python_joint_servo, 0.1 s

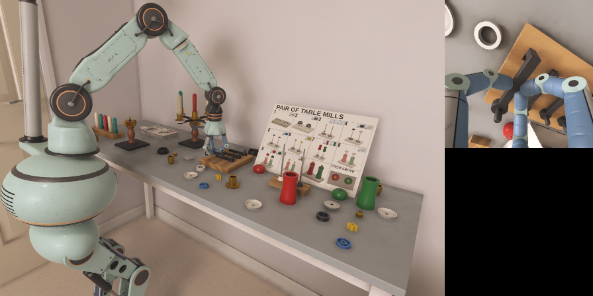R joints 28 33 103 6 36 -34, 422 -236 62, 0 -1 -100, 100 2 0, 8, tips 0 -17 132, 7 7 130, -6 7 130. Torso joints 266. Base. Camera -415 -940 475, 74 58 -33, 63 -78 3
arm.servo_j([0.484, 0.578, 1.803, 0.110, 0.628, -0.588])
arm.gripper.move(0.008)
arm.move_thumb(0.000, -0.017, 0.132)
arm.move_index(0.007, 0.007, 0.130)
arm.move_middle(-0.006, 0.007, 0.130)
torso.move(0.266)
base.move(0.000, 0.000, 0.000)

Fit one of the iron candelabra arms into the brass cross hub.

arm.servo_j([0.417, 0.466, 1.911, 0.096, 0.628, -0.658])
arm.gripper.move(0.000)
arm.move_thumb(0.000, -0.005, 0.124)
arm.move_index(0.003, -0.003, 0.124)
arm.move_middle(-0.001, -0.004, 0.123)
